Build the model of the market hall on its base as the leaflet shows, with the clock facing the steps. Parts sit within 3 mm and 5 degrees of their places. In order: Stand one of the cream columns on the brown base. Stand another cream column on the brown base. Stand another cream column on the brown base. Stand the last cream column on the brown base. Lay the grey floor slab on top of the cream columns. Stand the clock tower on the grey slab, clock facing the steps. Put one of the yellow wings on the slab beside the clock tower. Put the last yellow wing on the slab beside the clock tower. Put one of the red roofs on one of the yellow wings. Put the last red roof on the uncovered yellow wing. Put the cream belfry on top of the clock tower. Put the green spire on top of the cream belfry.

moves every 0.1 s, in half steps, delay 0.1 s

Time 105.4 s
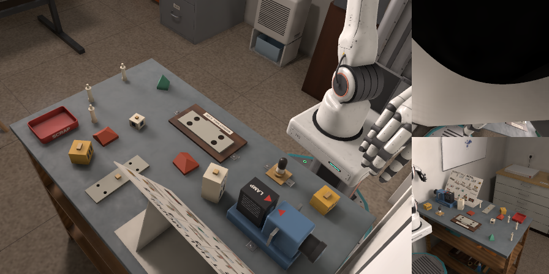C547 R619645375500600500420500441136t521485675i530648677m506649678r482650673l460647646e613579498

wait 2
Ri501500500m501500500r500485502l500497502
Ri503500500m502500500r501441491l502469509
Rm503500500r502417458l509424494
Ri502501500r503434425l510416453
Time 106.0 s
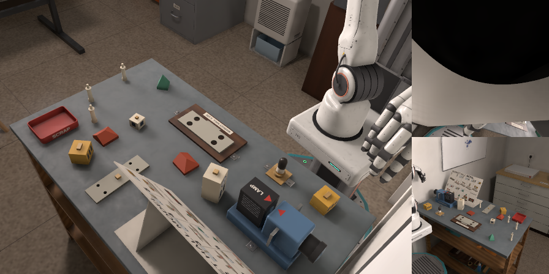C547 R619645375500600500420500441136t521485675i532648677m507649678r483603669l462623654e613579498

Rr501474440l505452435
Rr501495474l502489452
Rr501500497l500501485
R498500502i501499500r501500495l501501494
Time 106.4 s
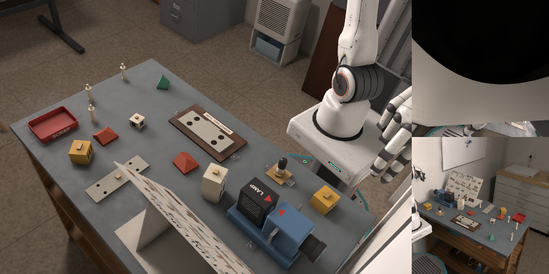C547 R619645375500600500420500441136t521484675i533648677m509649678r485556600l469555589e613579498

R486502501500502500500t500506502i501494501m500494500
R467506500500508500500t500511501i500490500m500488500
R443514500500510500500t500511501i500494499m500488500
R416522503503512496500t500511500i500496498m500488500r500500499
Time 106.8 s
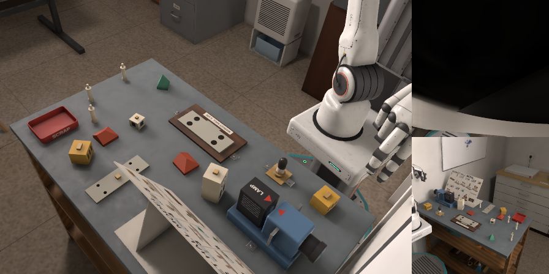C547 R615645375497600498419497442123t522493677i533636680m509640678r486557595l470556585e614579499

R396532503508514489500t500511500i500493499m500488500
R382540503516520479500t500511500i500489500m500488500
R493500495502498498500t500498500i501500500m500502500 B500500500
Ri500505500
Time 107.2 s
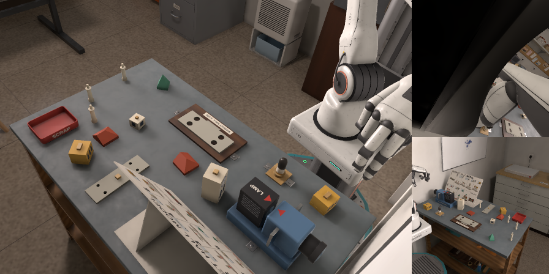C547 R605647374486598488422482440098t522506677i533626678m509625678r486557594l470556585e615583506

hold
Rm500502500
hold
R500500502
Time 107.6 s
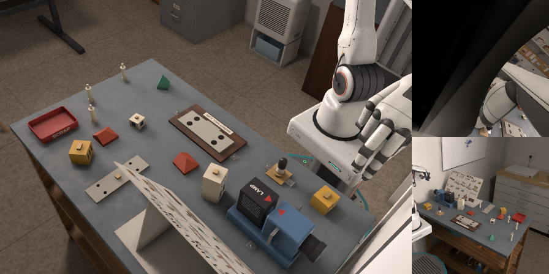C547 R605646374487598489422483439111t521500677i533633678m509632678r486557594l470556585e614583506

R496500511507504497500
R493500527510504500500
R484502542512504502500
R477502551513504504500
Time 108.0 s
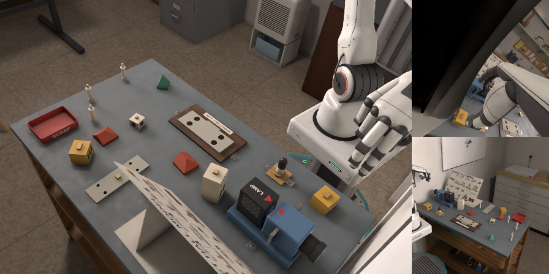C547 R604646378486599493421485440111t522500677i533633678m509632678r486557594l470556585e614584507

R468502553517504507500
R462500550519502508500
R460500550519502509500
R461500548517504509500
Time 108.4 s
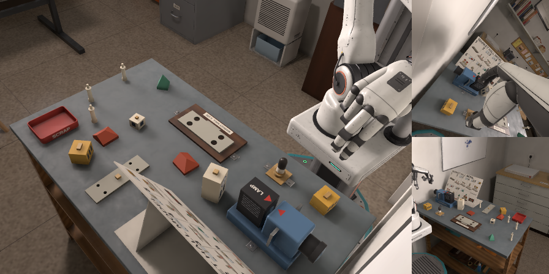C547 R597647391482598505421488440111t521500677i533633678m509632678r486557594l470556585e616587512

R463500544517504509500
R466500541517502509500
R477500526511500508500
hold
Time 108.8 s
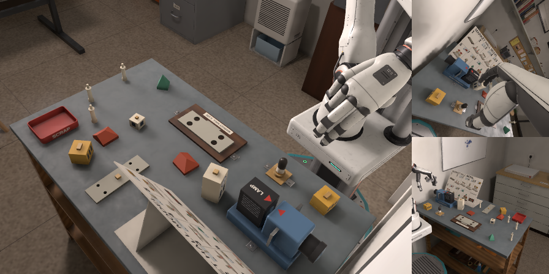C547 R590647400476596516420490441111t521500677i533633678m509632678r486557594l470556585e620590516

R498500500
hold
R498500500
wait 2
R498500500
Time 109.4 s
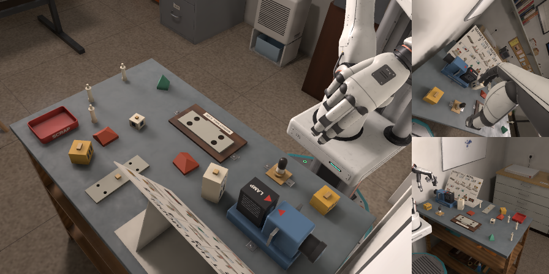C547 R589647401475595517420490441111t522500677i533633678m509632678r486557594l470556585e620590516

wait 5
R481502484498502498500t500504500i500495500m500494500
R461508468497502495500t500510500i500489500m500489500
R443514453496502491500t500511500i500489500m500488500
R428514446494504491500t500510500i500489500m500488500
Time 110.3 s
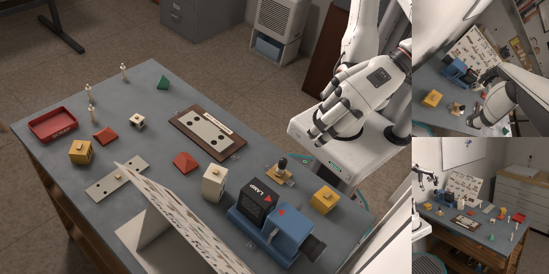C547 R585648397477596517420491441100t522505677i533627678m509626678r486557594l470556585e626587513

R414514446494506491500t500510500i500488500m500488500
R409514451491506492500t500509500i500488500m500488500
R404512460491506494500t500509500i500488500m500488500
R400510470491508496500t500509500i500488500m500488500
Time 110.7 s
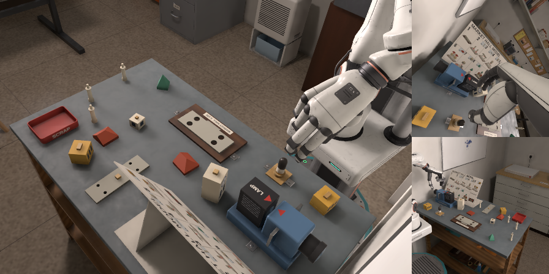C547 R568651386486598515417497444071t522518677i533611678m509610678r486557594l470556585e637578495

R396508479491508496500t500510500i500487500m500488500
R395506487491508496500t500510500i500487500m500488500
R393506495492510499500t500511500i500494500m500494500
R392504501492512499500t500511500i500495500m500496500
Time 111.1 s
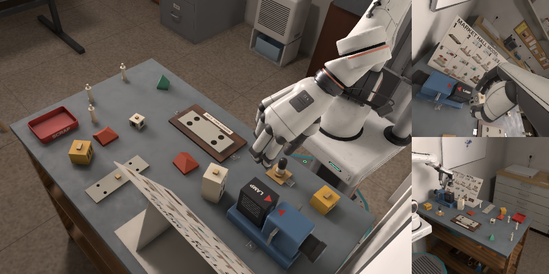C547 R546653380492599511414499449043t522530677i533594678m509594678r486557594l470556585e637572477

R395502507492510499500t500502499i500497499m500498499
R394502513494510499500t500509497i499493498m500493498r500500497l500500498
R393502519496512501500t499505500i501500500m500499500r500500499l500500499
R397500520496512501500t500507499i500498500m500498499r500500499l500500499
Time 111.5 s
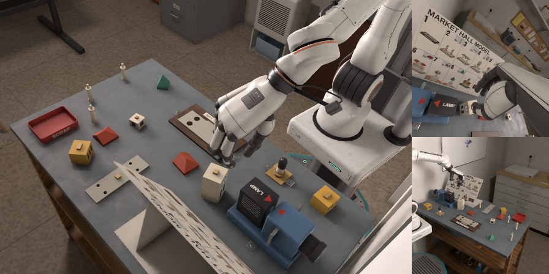C547 R523654381497600507410500456027t522539676i533588677m509588677r486557593l470556584e628570464

R396498522494510501500t501514497i499494499m500495498r500501497l500501497
R396500522494510501500t500498501i500501501m500502501r500500501l500500501
R396504524496512501500t499495502i501505501
R398510522496510499500
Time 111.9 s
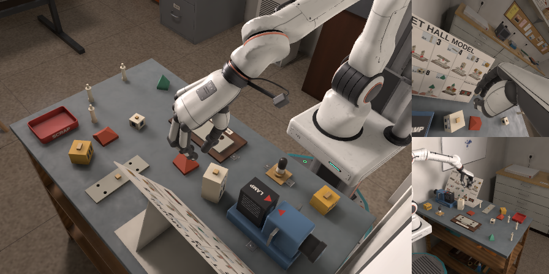C547 R501654386499600504407500463013t522551674i533584677m509585676r486557591l469556582e616571455

R403526519496508499500i500502500l501500501
R412544516496508501500
R427566511497508504500
R440580507
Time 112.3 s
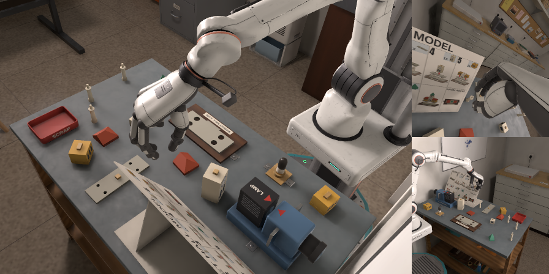C547 R480660390501600501405502469024t521544677i534590678m509589678r486557594l470556585e600574448

R457588502
R471586501498502502500
R482574501
R487554502
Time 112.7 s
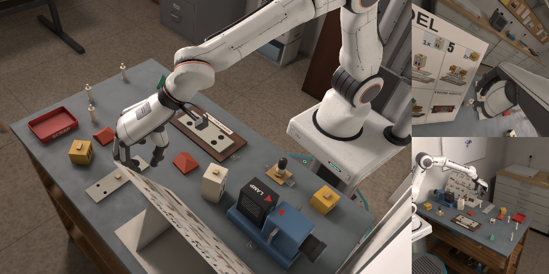C547 R469678390501600501404501472024t521544677i534590678m509589678r486557594l470556585e588580444

R494528501
hold
hold
hold
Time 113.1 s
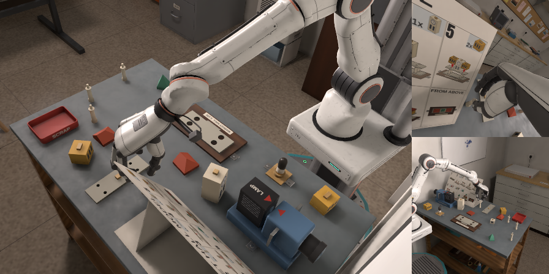C547 R467686390501600500404501472024t521544677i534590678m509589678r486557594l470556585e584582442

hold
hold
R504498501
hold
hold
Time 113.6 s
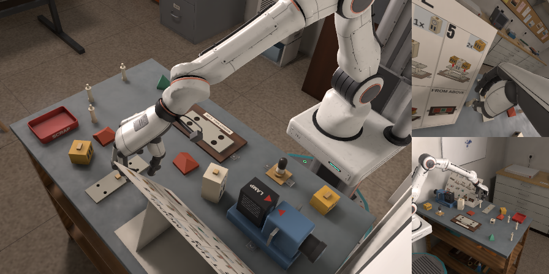C547 R467686390500600500404500472024t521544677i534590678m509589678r486557594l470556585e585582442

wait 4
R503512507502498502500
R502528513502496502500
R502544511
R501548504
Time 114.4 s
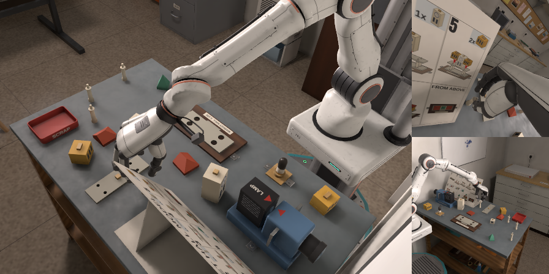C547 R467689391500600501404500471024t521544677i534590678m509589678r486557594l470556585e584582443

R502542500
R502528500
R502514502
hold
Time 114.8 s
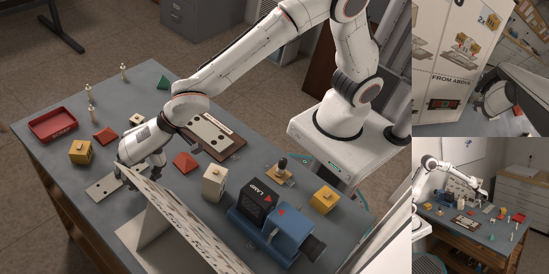C547 R467698392500600501405500470024t521544677i534590678m509589678r486557594l470556585e581584441

hold
hold
R502498500t500505500i500495500m500495500
hold
Rt500505500i500495500m500494500
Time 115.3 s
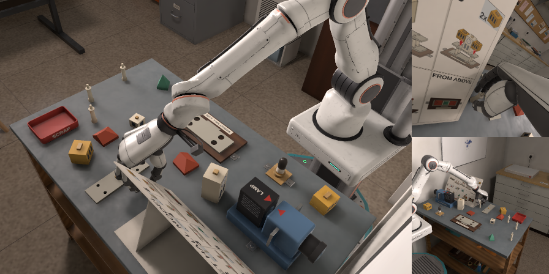C547 R467699392499600501405500470019t521546677i534587678m509587678r486557594l470556585e581584441

Rt500505500i500495500m500495500
Rt500504500i500495500m500495500
Rt500504500i500494500m500494500
Rt500505500i500494500m500494500
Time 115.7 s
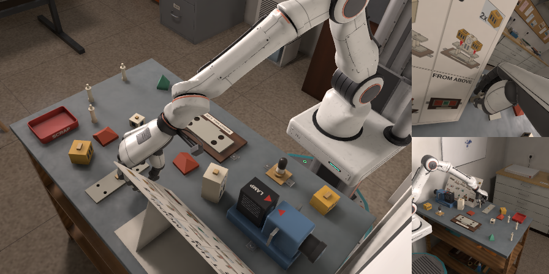C547 R467699392499600501405500470007t521552677i534581678m509580678r486557594l470556585e581584441

Rt500500499i500494500m500499500
Rt500506498i499498499m500497498r500500499l500500499
Rt501512496i498496498m500495497r500500496l500500496
Rl501500496
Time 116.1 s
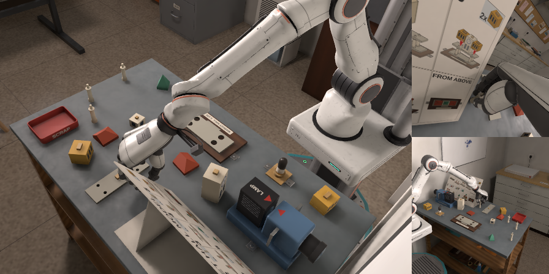C547 R467699392499600501405500470004t521552677i534577679m509578678r486557593l470556584e581584441

Ri499496498r500500496l501501496
R502490500500504502500r500500496l501501496
R502476502500510502500i499495498r500500496
R510466512500522500500r500501496l500501497
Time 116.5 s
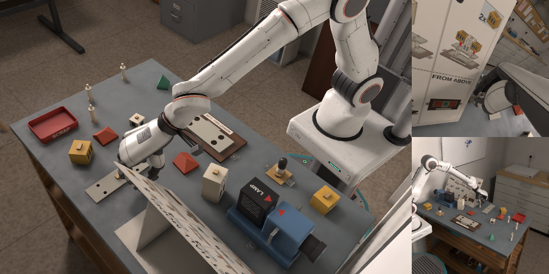C547 R467698392499600501404499472003t521553676i534578678m509578678r486557587l470557578e581584441

R525466531500534500500t501511497m499494497r500501496l500501497
R539464554502544502500t501514496i499493498m499493497r499501496l500501497
R555458579502548502500m499493496r499501497l500501497
R568456594502552500500t501514496i498491497m500493497r499502498
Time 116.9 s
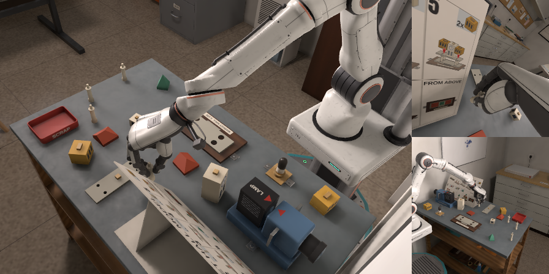C547 R473690400498600500400498499001t522555676i534579679m508577678r486558582l470558574e589579443

R578458596502552500500r500502498l500501498
R585466589504552501500
R594474584504554499500t501514495r500502499
R600484577505556497500
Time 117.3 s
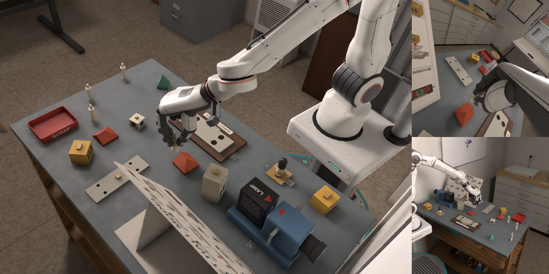C547 R491682420496600500408496538001t522555676i534579679m509576678r486560580l469559572e606572451

R604498568505558497500
R597516556507558497500
R579534545507554497500
R553546532505546497500
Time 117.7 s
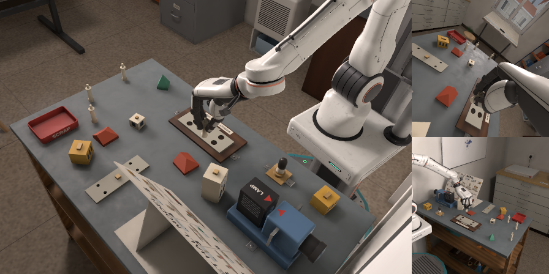C547 R512683433496600503432495573001t522555676i534579679m509576678r486561580l469559572e618570457

R533552522503536496500
R516542513503524496500
R507522505
hold
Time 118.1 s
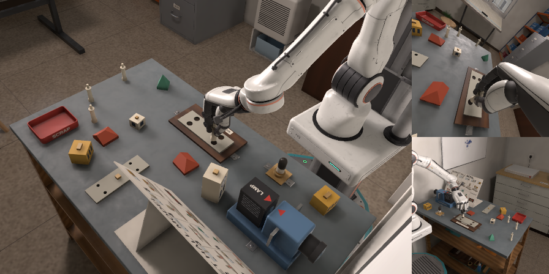C547 R518692437497600505451494587000t521558675i535580679m508571675r486561580l469559572e613571453

Rt501506498i497491497m501503502r499501499
Rt501505499m501504502
hold
Rt501507498
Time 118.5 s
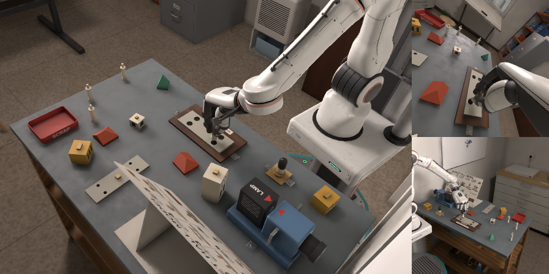C547 R518692437498600505451494587000t521557676i535581679m509571675r485561579l469559572e612571452

Ri497488496
hold
hold
Rt502509497m500499500
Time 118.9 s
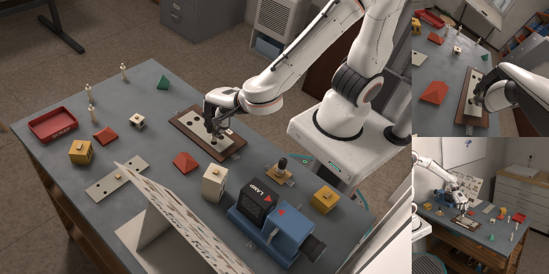C547 R518692437498600505451494587000t521556676i535580679m509574677r485561579l469559572e612571452

hold
R502500500498500502500
R504502501495500503500
R506502501493500505500
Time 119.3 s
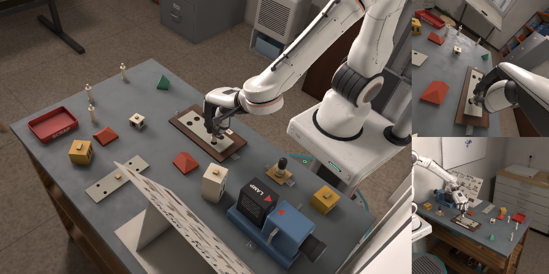C547 R518692437497600504451495587000t521556676i535580679m509573677r485561579l469559572e612571453

R506502501493498507500
R506504501493498507500
R504506501
R502508502
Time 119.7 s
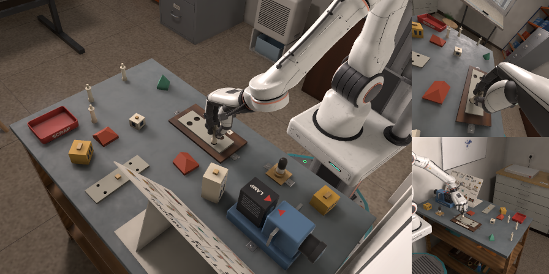C547 R519693437493600499450497587000t521556676i535580679m509573677r485561579l469559572e616571455

R500508500
R500508500
R500508500
R502510502
